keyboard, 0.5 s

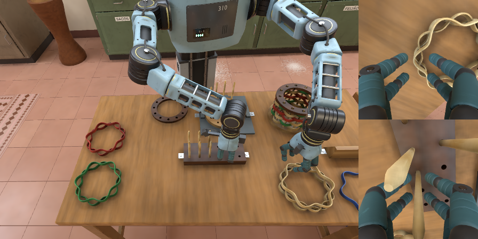R 136 687 409, 0 100 0, 23 0 97, 19, tips 18 -18 131, 19 18 131, -19 17 131, -19 -17 131. L 363 665 361, 0 100 0, 50 0 -87, 31, tips 19 24 131, 19 -23 131, -19 -23 131, -19 23 131. Base. Camera 742, -4 76 65, 100 5 0

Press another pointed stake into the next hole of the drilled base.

R> a2
